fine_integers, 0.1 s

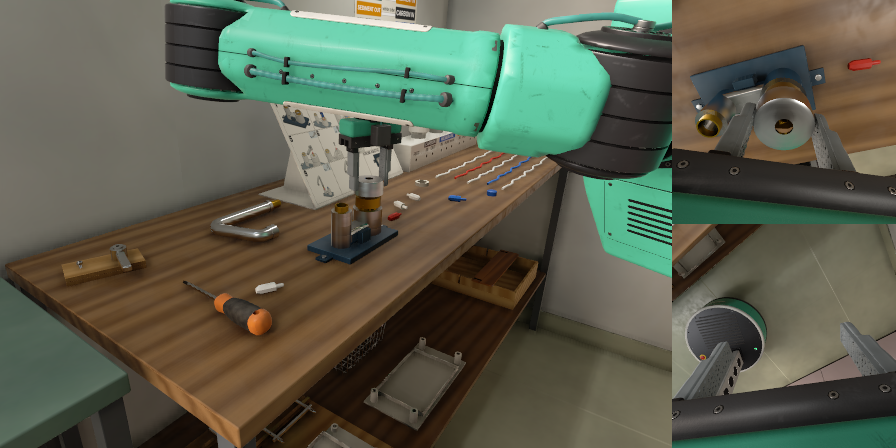R 442 -520 326, 0 0 -100, 0 -100 0, 110. L 526 212 115, 0 0 -100, -1 -100 0, 56. Base. Camera -168 676 351, 81 -46 -36, -49 -87 1
44221,-51967,32619,-31401,-2,29,11000,52598,21153,11458,31378,-184,67,5641,0,0,0

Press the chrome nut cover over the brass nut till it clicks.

44228,-51968,32612,-31412,-2,28,11000,52523,21171,10888,31378,-192,82,4652,2,-1,2
